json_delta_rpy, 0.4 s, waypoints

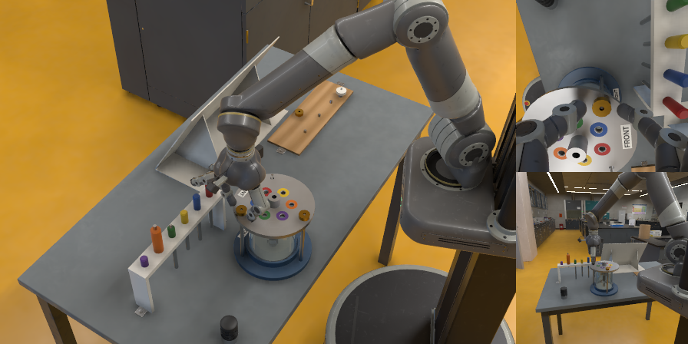R 530 174 206, 0 0 -100, 84 -54 0, 40, tips 0 -33 176, 30 125 156, 0 30 178, -30 126 156. Base. Camera 291 1197 1431, 13 -67 -73, -98 -19 0

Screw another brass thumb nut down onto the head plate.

{"arm": {"position": {"x": 0.4, "y": 0.8, "z": -0.1}, "rotation": {"roll": 0.2, "pitch": 0.4, "yaw": 47.0}, "thumb": {"thumb_x": 0.0, "thumb_y": 0.0, "thumb_z": 0.4}, "index": {"index_x": 0.0, "index_y": 2.1, "index_z": -2.2}, "middle": {"middle_x": 0.0, "middle_y": 0.3, "middle_z": 0.0}, "ring": {"ring_x": 0.0, "ring_y": 0.3, "ring_z": -0.2}}}
